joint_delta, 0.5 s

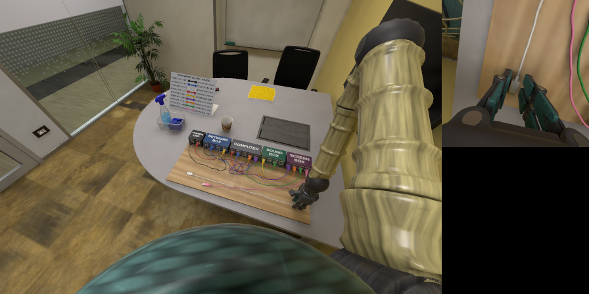R joints 115 27 -18 127 -18 15 101, 405 -464 46, 0 -1 -100, 90 -44 0, 25. Torso joints 792. Camera 128 -13 887, 65 -10 -75, -15 -99 0

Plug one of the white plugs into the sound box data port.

R484503507490503505498500
